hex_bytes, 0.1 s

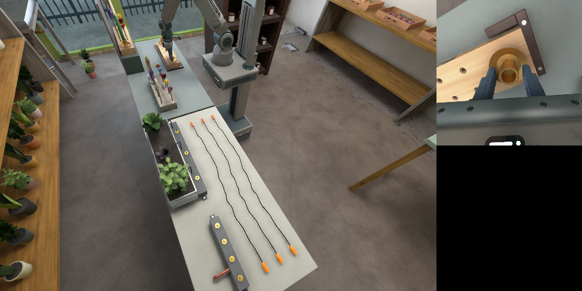R -331 795 1336, 0 100 0, 10 0 -100, 41. Base. Camera 873, 3 83 55, 100 -4 0

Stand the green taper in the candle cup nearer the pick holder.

80A7FC766800800800A12800800800
